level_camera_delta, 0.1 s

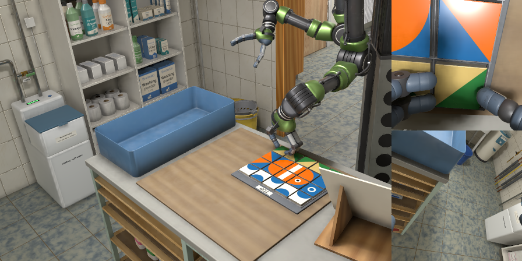R 159 619 1820, -79 50 -34, -60 -57 56, 126, tips 0 -75 146, 12 74 147, -12 74 147. L 227 792 1256, -1 100 1, -61 -1 79, 36, tips 0 27 129, 12 -26 131, -12 -26 131. Base. Camera 815, -5 48 88, 100 10 0

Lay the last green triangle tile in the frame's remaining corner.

R500500500t500500500i500500500m500500500 L500494500500500500509t500506500i500495500m500495500 B500500500
